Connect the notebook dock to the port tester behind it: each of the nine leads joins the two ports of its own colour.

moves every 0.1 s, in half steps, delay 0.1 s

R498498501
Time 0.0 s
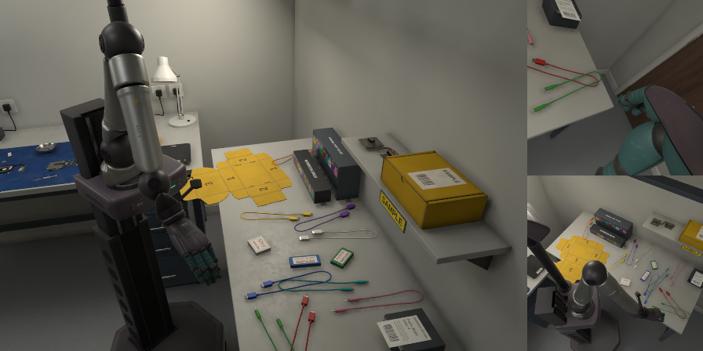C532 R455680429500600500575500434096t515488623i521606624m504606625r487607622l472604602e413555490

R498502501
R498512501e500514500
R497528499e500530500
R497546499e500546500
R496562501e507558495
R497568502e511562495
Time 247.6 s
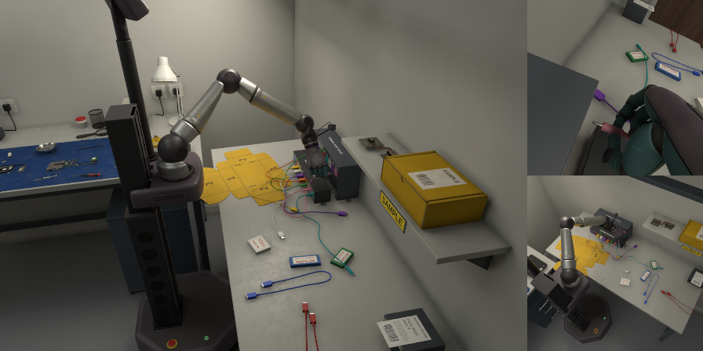C532 R557718587527596502508500400000t518536605i519555607m506545563r490543556l478542551e462626625

hold
R498498497
R498498494
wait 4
R503500498501496502500
R509500499499492503500
R514498500
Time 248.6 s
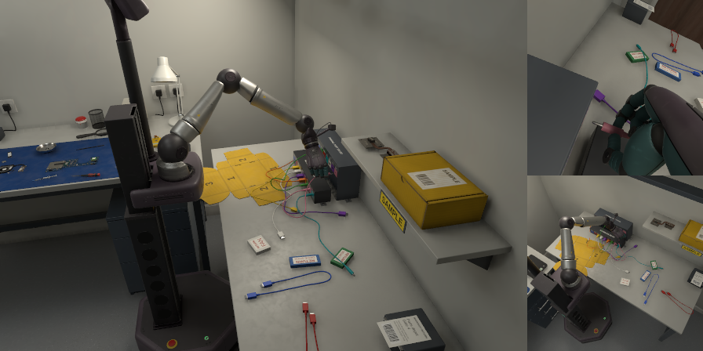C532 R557718586526596502508500400000t518536605i519555607m506545563r490543556l478542551e462625625

R516498499
R514498500
R514500500t502512495i503486490
R513500501
R513498501
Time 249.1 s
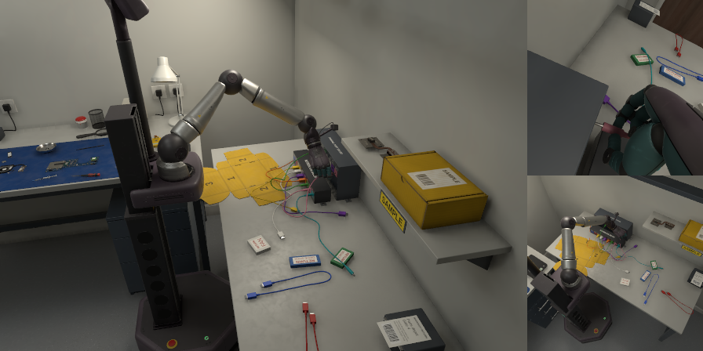C532 R560718587525597502511499401000t518536605i519555607m506545563r490543556l478542551e464626624

hold
R509496503
hold
hold
R505496504
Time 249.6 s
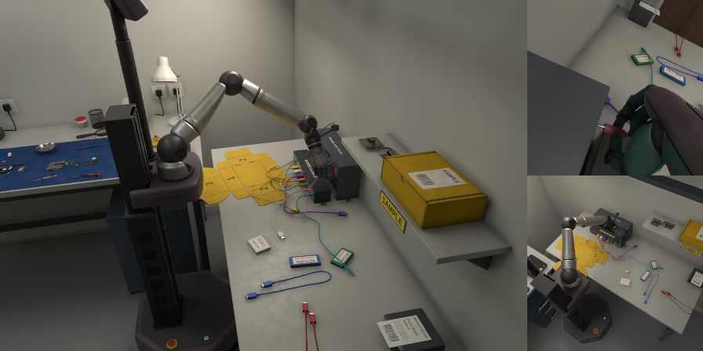C532 R560718586525597502511499401000t516536605i519555607m506545563r490543556l478542551e465627624

R501496502
R493496500
R487496499
R482496498501498502500
R481498496
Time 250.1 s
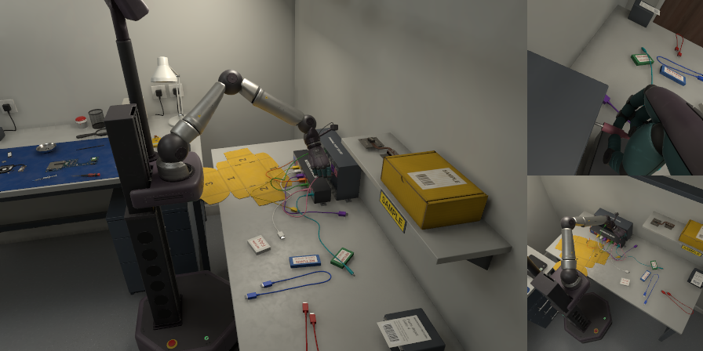C532 R560718587526597502511500401000t518536605i519555607m506545563r490543556l478542551e464626624

hold
hold
hold
hold
R499496498501498497500
R500494500501496494500
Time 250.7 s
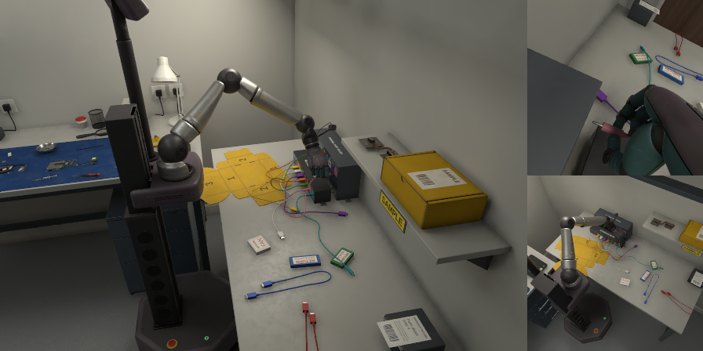C532 R557718586525597503512500401000t518536605i519555607m506545563r490543556l478542551e463625624

R503492501500494493500
R503492501502492492500
hold
hold
R499496498
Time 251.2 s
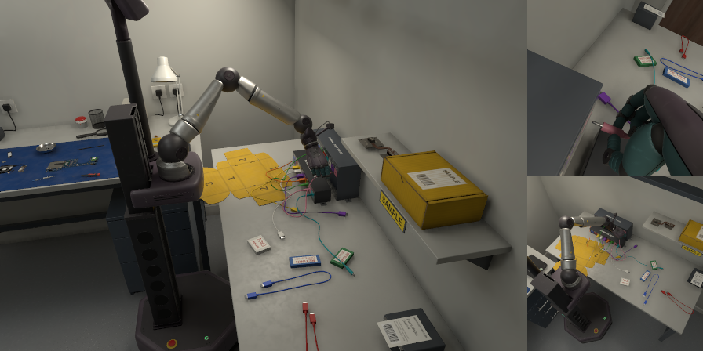C532 R558717587529596504516500401000t518536605i519555607m506545563r490543556l478542551e461624624

hold
hold
R502498499
R504498499
R510498500
R510498500
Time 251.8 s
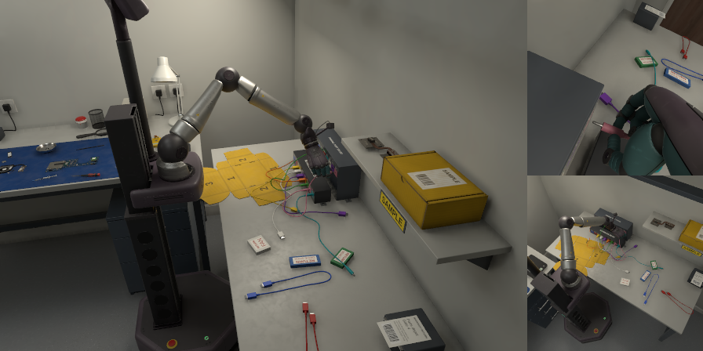C532 R559717587529596505516500401000t518536605i519555607m506545563r490543556l478542551e461624624

R513498501
R512498499
R513498501
R513498501
hold
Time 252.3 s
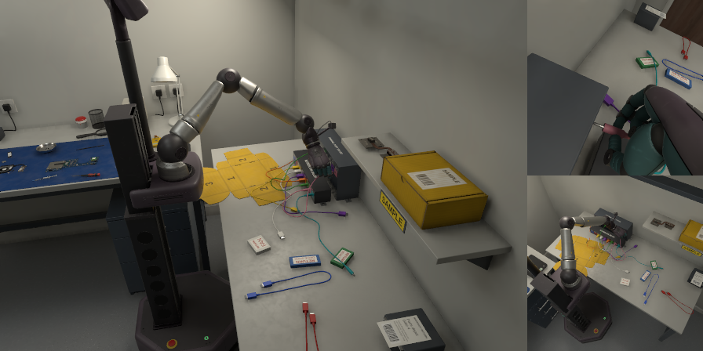C532 R560717587529596504515500401000t517536605i519555607m506545563r490543556l478542551e462625624

hold
hold
R505496504
R499496503
R493496500t505513494i503487492
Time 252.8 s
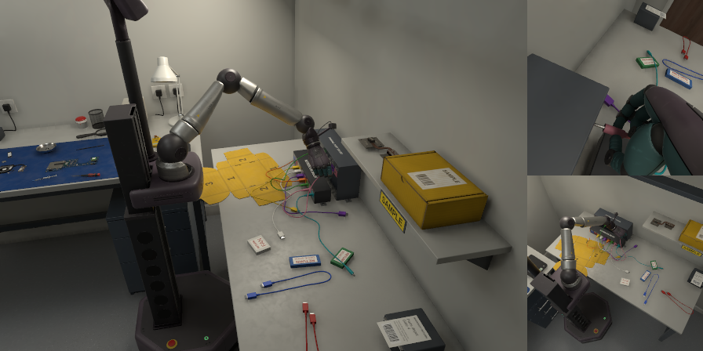C532 R560717587529596504515500401000t516536605i519555607m506545563r490543556l478542551e463625624

R487496499
R483496497
R482498495
hold
R491498497
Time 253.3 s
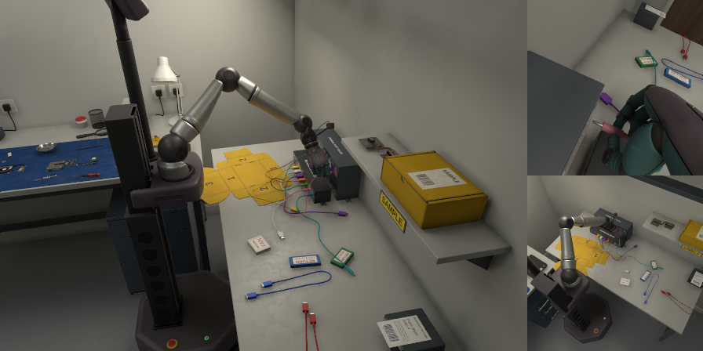C532 R558717587529596505516500401000t519536606i519555607m506545563r490543556l478542551e461624625

hold
hold
hold
R501500497499500503500
R501502497499500506500
R502504496499498506500
